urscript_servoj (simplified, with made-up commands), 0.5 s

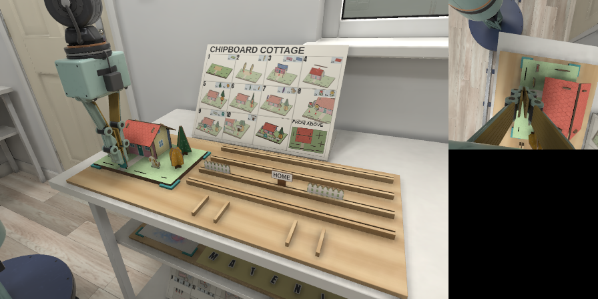R joints 56 32 138 -2 10 -144, 312 -427 59, 0 -1 -100, 100 1 0, 2. Torso joints 18. Base. Camera -94 -961 382, 77 43 -47, 46 -89 -6
servoj([0.9833, 0.5595, 2.4058, -0.0413, 0.1702, -2.5192])
rq_move(252)
set_torso([0.018])
set_base([0.000, 0.000, 0.0000])

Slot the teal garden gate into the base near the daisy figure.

servoj([0.9846, 0.5675, 2.4093, -0.0411, 0.1564, -2.5210])
rq_move(255)
